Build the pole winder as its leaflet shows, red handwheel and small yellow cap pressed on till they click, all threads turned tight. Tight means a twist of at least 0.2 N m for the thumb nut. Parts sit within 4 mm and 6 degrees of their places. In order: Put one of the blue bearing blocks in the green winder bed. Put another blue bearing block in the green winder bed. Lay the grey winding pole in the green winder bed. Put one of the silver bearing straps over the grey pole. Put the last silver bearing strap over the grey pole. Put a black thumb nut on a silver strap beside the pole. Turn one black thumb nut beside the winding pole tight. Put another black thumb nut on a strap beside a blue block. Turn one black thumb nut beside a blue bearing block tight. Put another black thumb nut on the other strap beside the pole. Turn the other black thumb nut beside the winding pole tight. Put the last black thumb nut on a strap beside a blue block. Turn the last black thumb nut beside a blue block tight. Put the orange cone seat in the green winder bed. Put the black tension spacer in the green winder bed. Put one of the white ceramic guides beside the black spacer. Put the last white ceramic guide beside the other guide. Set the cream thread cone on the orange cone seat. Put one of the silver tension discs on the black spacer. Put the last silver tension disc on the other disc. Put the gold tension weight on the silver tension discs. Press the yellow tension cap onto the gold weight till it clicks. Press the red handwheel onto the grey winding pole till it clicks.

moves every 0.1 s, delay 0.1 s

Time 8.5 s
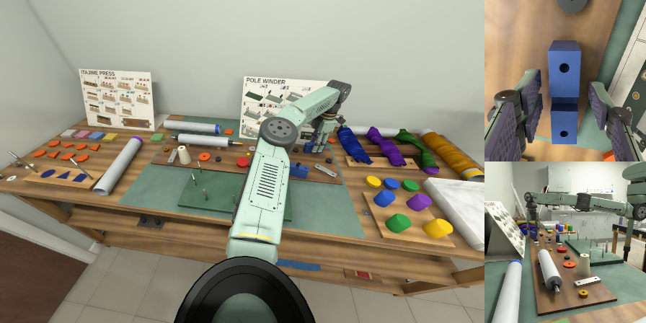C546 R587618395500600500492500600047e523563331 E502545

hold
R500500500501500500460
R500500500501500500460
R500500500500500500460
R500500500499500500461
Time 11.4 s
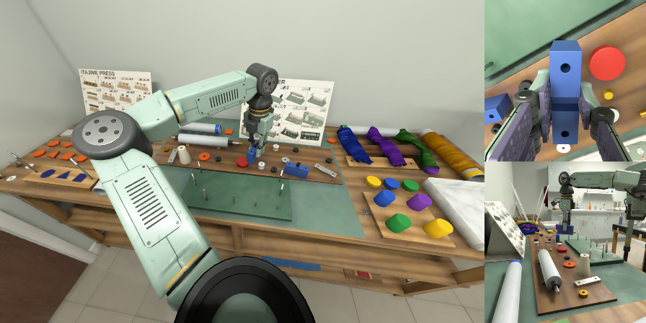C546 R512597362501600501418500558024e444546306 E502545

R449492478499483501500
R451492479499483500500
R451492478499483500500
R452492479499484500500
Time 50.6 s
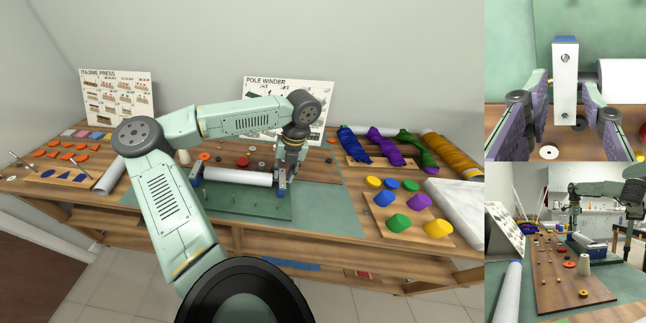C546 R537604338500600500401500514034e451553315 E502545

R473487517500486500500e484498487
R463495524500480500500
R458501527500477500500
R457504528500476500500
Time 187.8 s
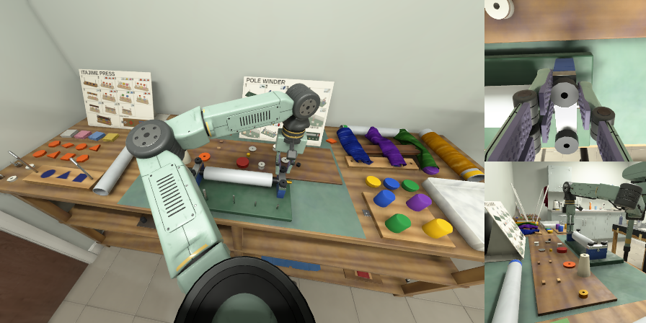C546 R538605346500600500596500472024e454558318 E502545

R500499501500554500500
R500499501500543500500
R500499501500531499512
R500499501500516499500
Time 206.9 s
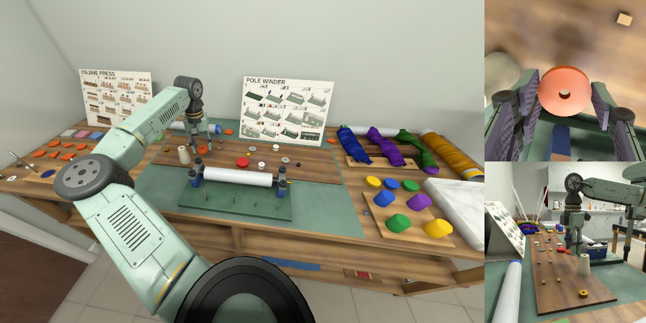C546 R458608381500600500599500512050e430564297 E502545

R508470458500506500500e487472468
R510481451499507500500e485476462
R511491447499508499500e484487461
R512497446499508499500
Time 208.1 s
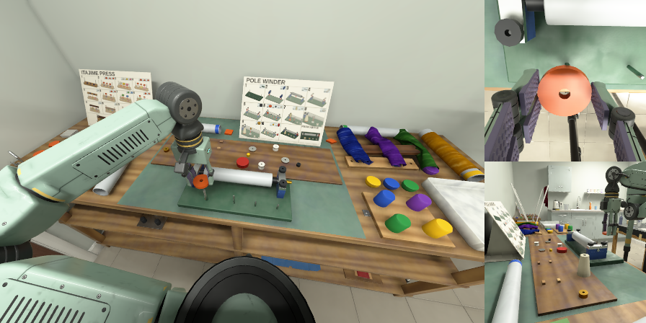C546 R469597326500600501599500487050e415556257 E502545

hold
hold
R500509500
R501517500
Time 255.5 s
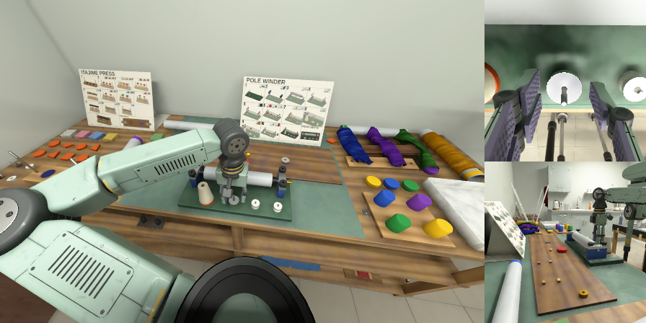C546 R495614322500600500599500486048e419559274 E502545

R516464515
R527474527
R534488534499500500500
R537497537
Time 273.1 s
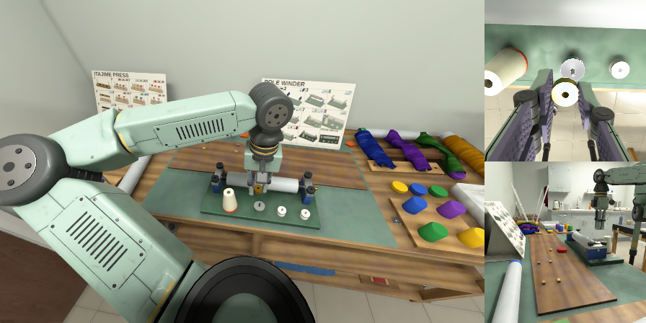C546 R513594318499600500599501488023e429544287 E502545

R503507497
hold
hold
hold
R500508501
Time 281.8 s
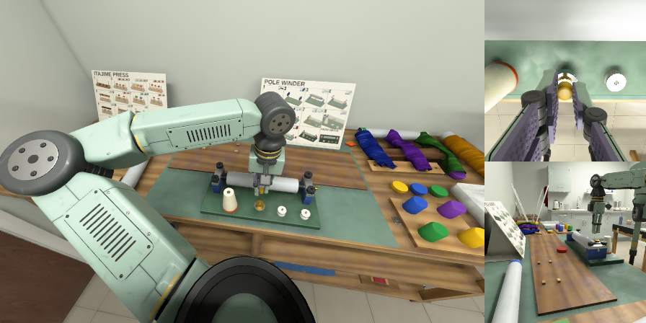C546 R516600319500600501599500486014e431546290 E502545

hold
hold
hold
R501508500
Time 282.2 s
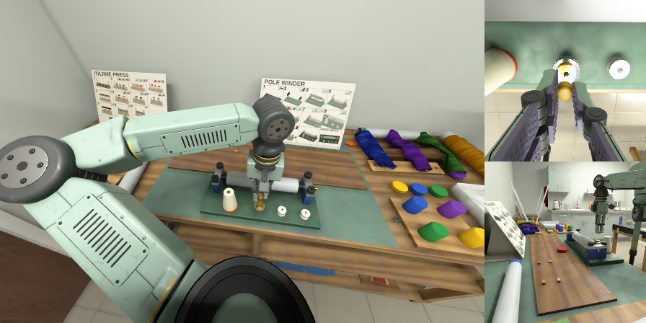C546 R516600316500600500599500486014e430546289 E502545

R502516499
R501518499
R500514500
R500512500
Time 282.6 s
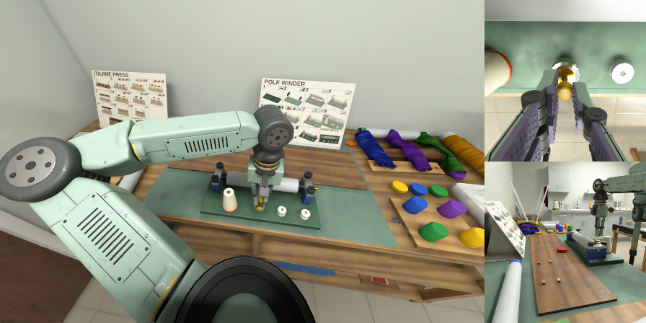C546 R516605316500600500599500486014e430548290 E502545

R500511500
R500510500
R500509500e500500500
R500508500
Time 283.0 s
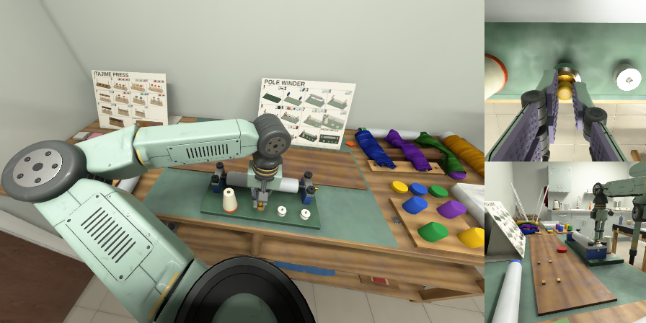C546 R516609316500600500599500486014e429550290 E502545

hold
hold
R500503500
R500498500
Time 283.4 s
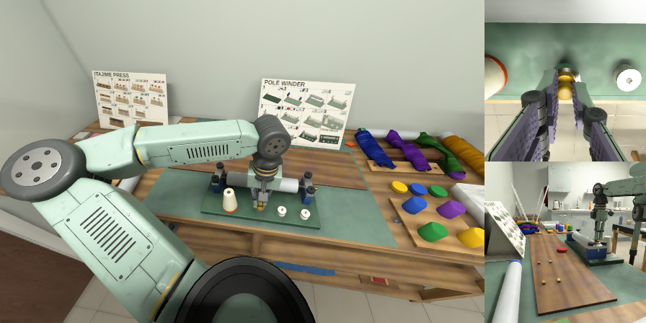C545 R516610316500600500599500486014e429549290 E502545

R500497499
hold
hold
R500497500500500500514
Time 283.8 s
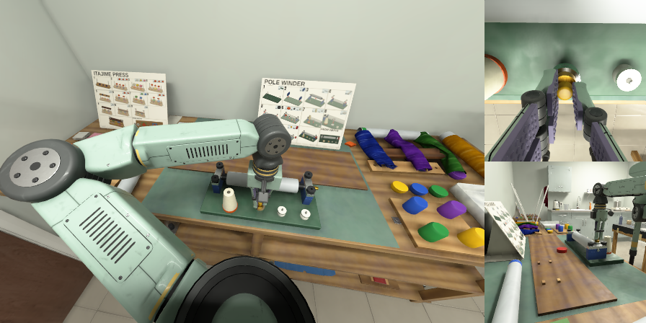C546 R516609316500600500599500486014e429549290 E502545

hold
hold
hold
R500498500
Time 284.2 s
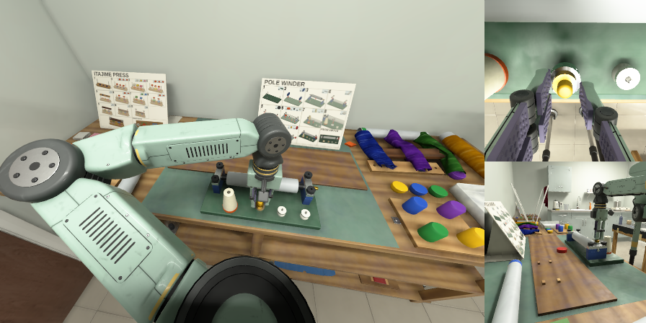C546 R516609316500600500599500486028e429549290 E502545

R500489500
R500480502500498500540
R501477509501485500540
R502481516502471500540e507485501
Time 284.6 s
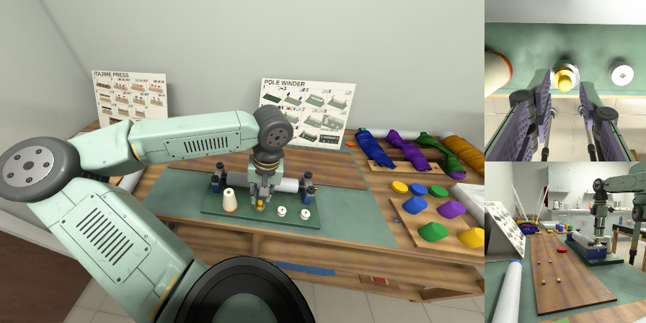C546 R516603316500600501599500489031e430547289 E502545

R502488521503458501540e508492507
R502496523504452501534e510500514
R502500526504447502500e511504519
R503502527504447502500e516495518
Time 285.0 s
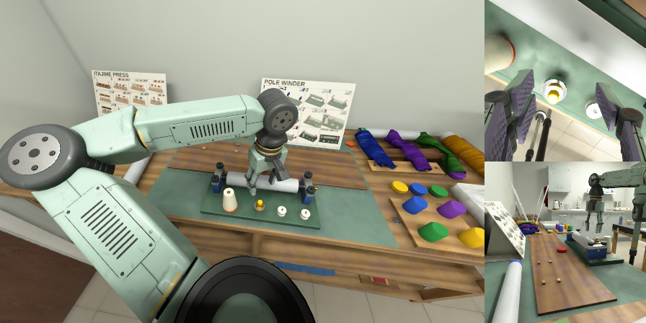C546 R517599324498600504592500539060e433544292 E502545

R503503526503448503500e517496519
R502502526503448504500e519492518
R502502526502447505500e520496520
R502501526501447505500e520497519
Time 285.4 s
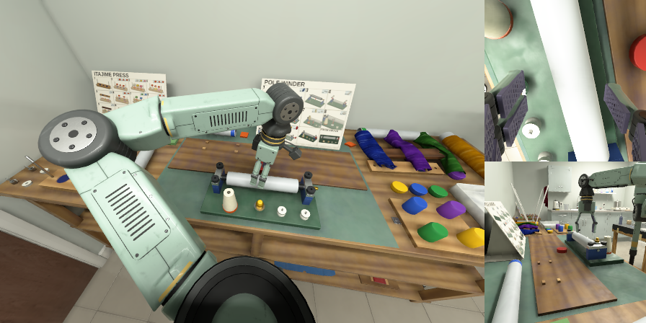C546 R518600336489599503530501595076e440543300 E502545

R502502526500447504500e521495517
R502502526500447505500e521489513
R503502526500447505500e519502517
R503502525499448504500e515509517
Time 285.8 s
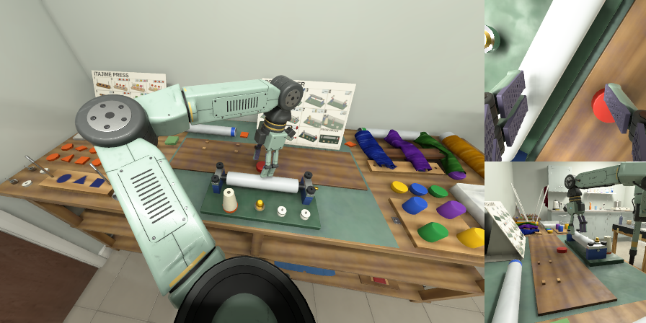C546 R519601346484598493464501593076e449540307 E502545

R503502526497447503500
R503502525497448502500
R504502525497448502500
R504503524496448501500
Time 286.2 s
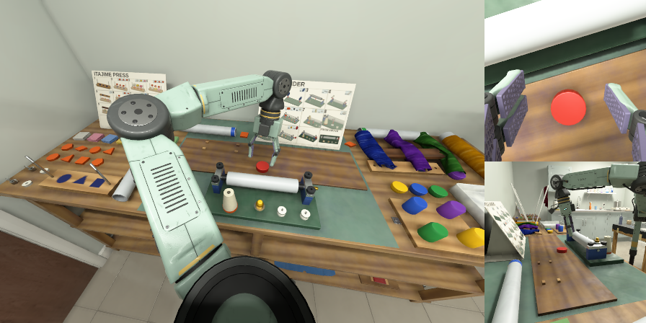C546 R520601357490597478409500542076e455542313 E502545

R503505522496448500500
R503509519496447499500e491515501
R502513514497449499500e484517497
R502516510497453498500
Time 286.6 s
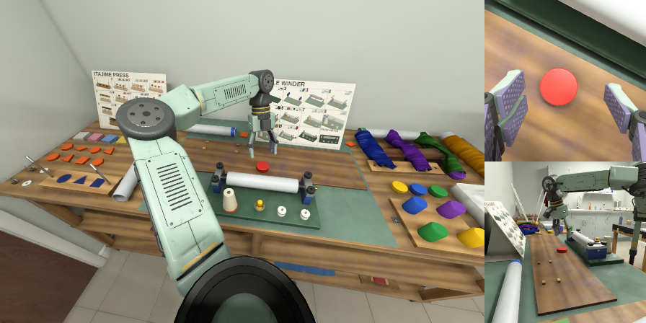C545 R522604367512595472409500460076e456544315 E502545

R501513505498464498500
R501510502499475498500
R500505500500487499500
R500502500
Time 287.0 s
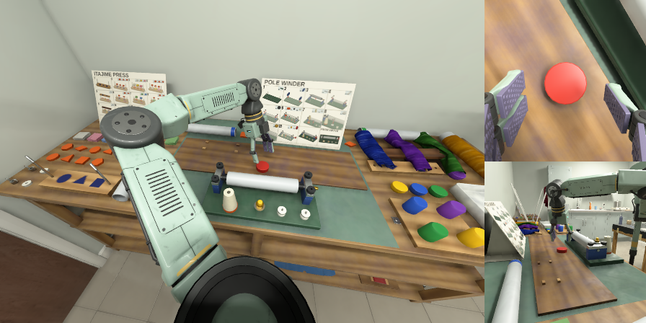C546 R522609369526594478435500424076e450547312 E502545

hold
hold
R500504500496500495500
R501508499492500490500
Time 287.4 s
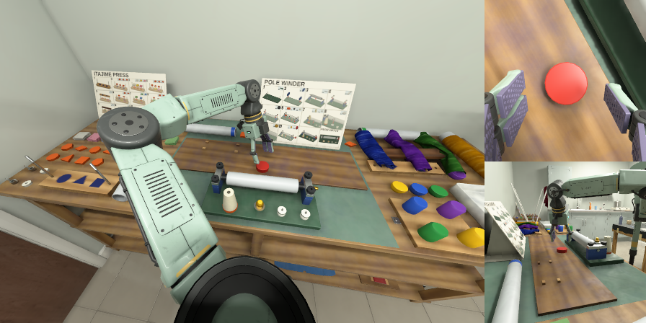C546 R522609369527594479438500421076e449547311 E502545

R501511500489500487500
R501512499488501486500
R501514499490500486500
R501516499492500489500
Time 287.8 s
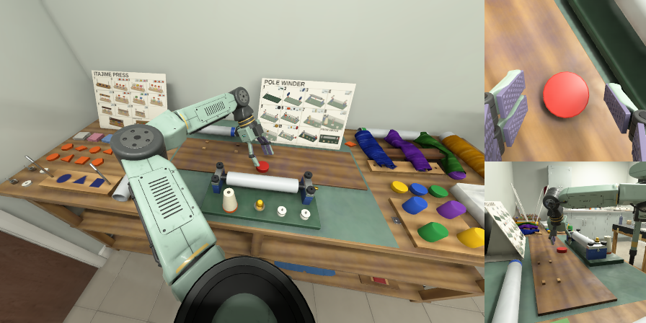C546 R522614368544583465438500422076e447558313 E502545

R500518500495500494500
R500518500498500498500
R500512500
R500504500
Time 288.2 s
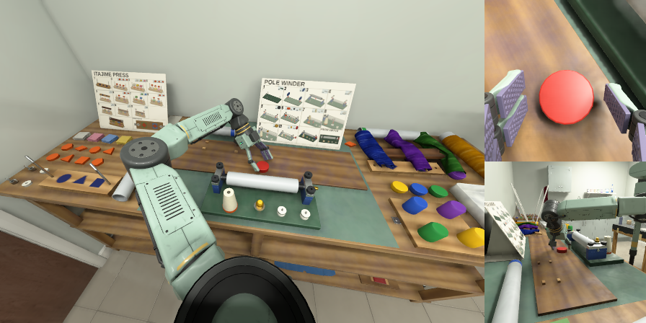C546 R523621368550577460438500422076e446567315 E502545

hold
hold
R500500500500500500460
R500500500500500500460
R500500500500500500460
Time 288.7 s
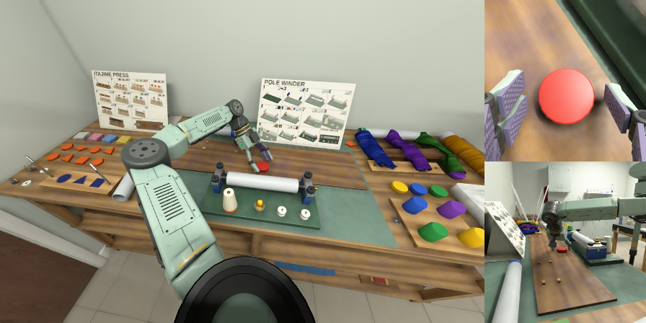C546 R523622368550577460438500421074e446567315 E502545

R500500500500500500460
R500500500500500500460
R500500500500500500460
R500500500500500500490
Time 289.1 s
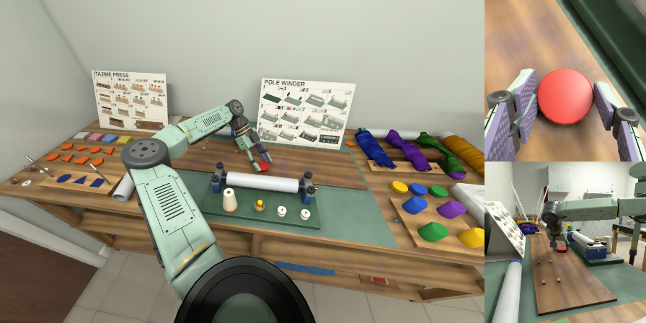C546 R523622368550577460438500421055e446567315 E502545

R500500500500500500490
R500495500500500500490
R500486500
R500474500
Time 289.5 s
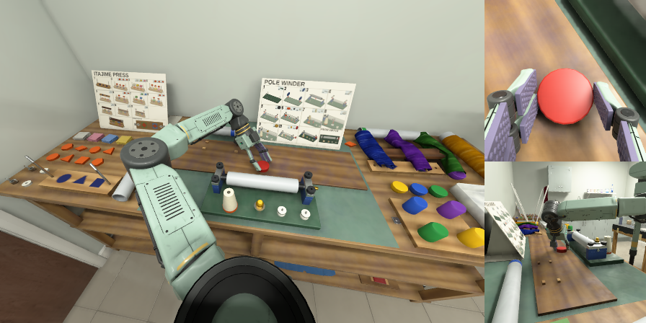C546 R523620368550577460438500421055e446567315 E502545

R500464500
R500458500
R500457500
R500463500
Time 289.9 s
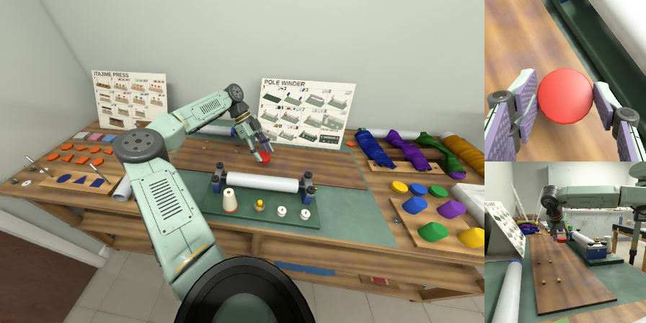C546 R523605368550577461438500421055e447560314 E502545

R500473500
R500484500
hold
hold
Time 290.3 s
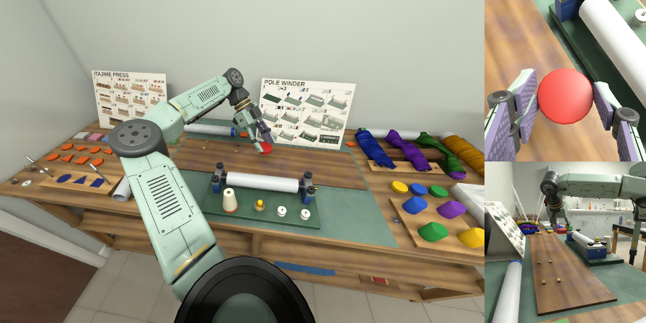C546 R522595368550577460438500421055e448555313 E502545

hold
R500500500
hold
B499498500
B498494500
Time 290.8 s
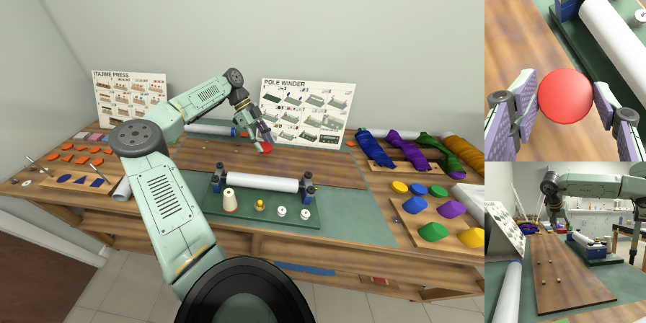C546 R523595368550577460438500421055e448555313 E502545

B496490500
B495486500
B493481500
B492477501
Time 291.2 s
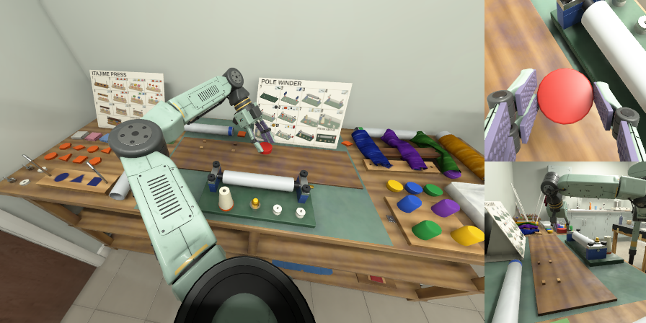C546 R523595368551577460438500421055e448555314 E502545

B490474501
B489471500
B488468500
B487465501
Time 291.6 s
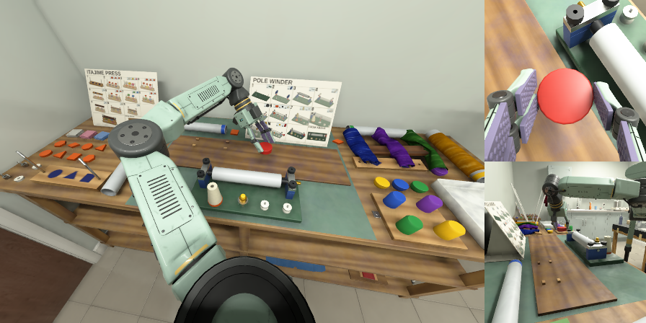C546 R523595368551577460438500421055e449555313 E502545

B486462501
B485460500
B485458500
B484457501
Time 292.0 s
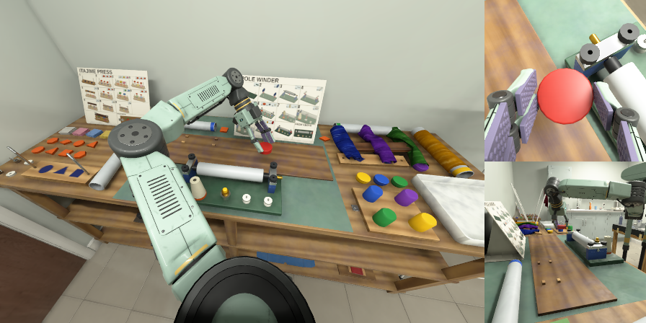C546 R522595368550577460438500421055e446555314 E502545

B484455501
B483455501
B483454501
B483455501
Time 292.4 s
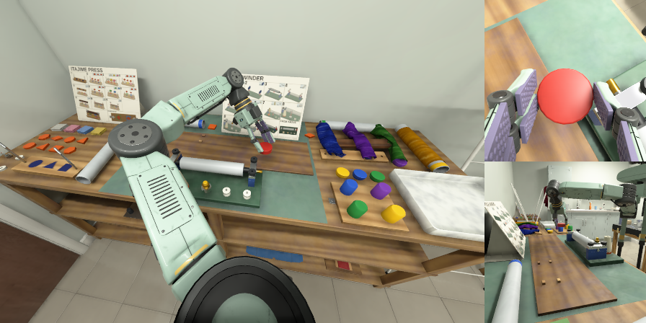C546 R522595368550577460438500421055e446555314 E502545

B483454500
B483455500
B484456500
B485458501
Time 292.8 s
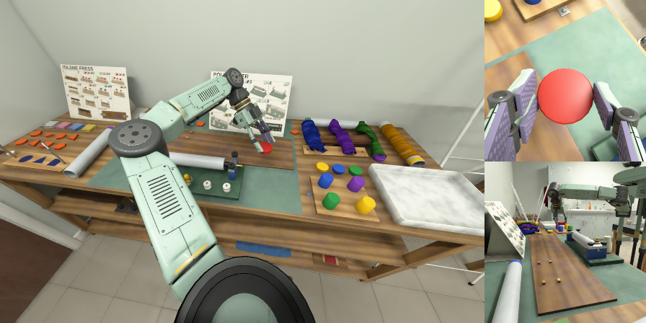C546 R522595368550577460438500421055e446555314 E502545

B485460501
B486461501
B487464500
B488467500
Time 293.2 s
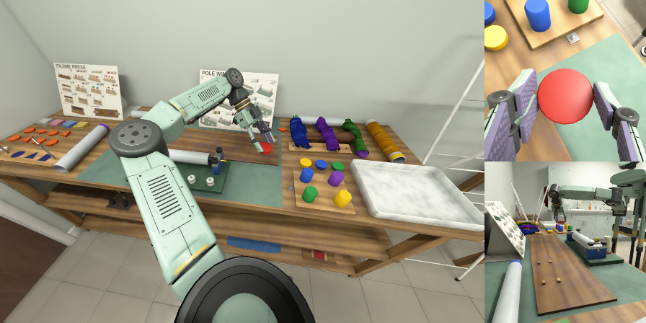C546 R522595368550577460438500421055e448555313 E502545

B489471501
B490474501
B491478500
B493481500
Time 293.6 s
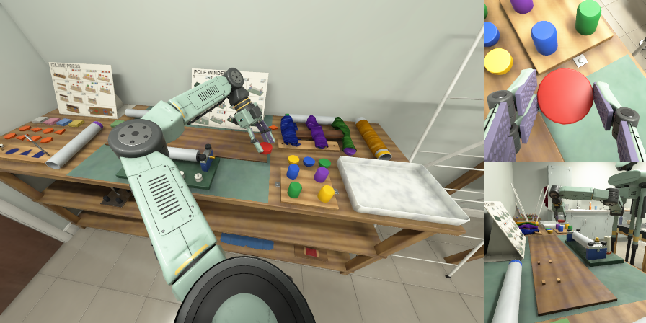C545 R522595368550577460438500421055e447555314 E502545

B495485500
B496489500
B497493500
hold
